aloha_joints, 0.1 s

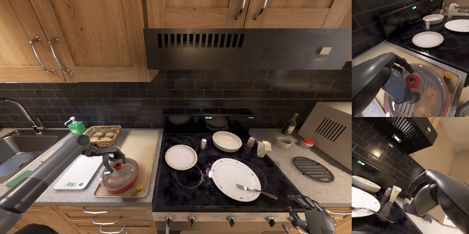R joints -24 14 -4 113 -32 5 53, 528 -283 118, 80 17 -57, 58 -5 81, 23, tips 17 27 123, 25 66 125, 6 67 125, -14 67 121. L joints -28 55 33 107 94 -74 -12, 382 495 104, -11 -42 -90, -99 14 6, 33, tips 17 -12 123, 27 -80 125, 6 -44 74, -13 -40 66. Torso joints 776. Base. Camera 133 38 641, 79 36 -50, 41 -91 0
[-0.487, 0.953, 0.570, 1.871, 1.645, -1.287, -0.205, 0.34, 0.017, -0.012, 0.123, 0.027, -0.080, 0.125, 0.006, -0.044, 0.074, -0.013, -0.040, 0.066, -0.421, 0.251, -0.069, 1.970, -0.561, 0.089, 0.930, 0.24, 0.017, 0.027, 0.123, 0.025, 0.066, 0.125, 0.006, 0.067, 0.125, -0.014, 0.067, 0.121, 0.776, 0.000, 0.000, 0.000]

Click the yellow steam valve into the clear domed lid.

[-0.492, 0.955, 0.579, 1.881, 1.647, -1.291, -0.196, 0.34, 0.017, -0.013, 0.123, 0.027, -0.080, 0.125, 0.006, -0.044, 0.074, -0.013, -0.040, 0.066, -0.422, 0.252, -0.069, 1.970, -0.561, 0.089, 0.930, 0.24, 0.017, 0.026, 0.124, 0.026, 0.067, 0.125, 0.006, 0.067, 0.125, -0.015, 0.067, 0.121, 0.776, 0.000, 0.000, 0.000]
